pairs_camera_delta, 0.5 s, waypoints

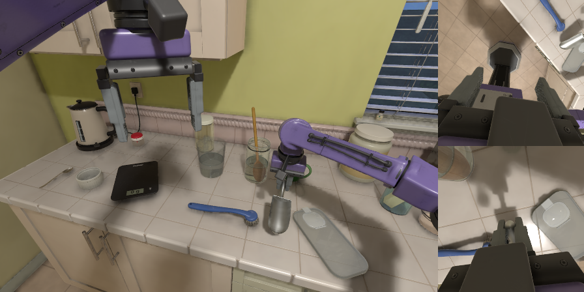R 210 127 670, 6 77 64, 95 16 -28, 17. L -85 -30 300, 0 86 51, 95 -16 28, 94. Head -19 30. Camera 557, 0 -86 -51

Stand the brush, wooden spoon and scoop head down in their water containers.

R: position x=+5 y=-14 z=-2 rotation rx=+3.3 ry=+0.8 rz=-0.7 grip=-17 | L: position x=+0 y=+0 z=+0
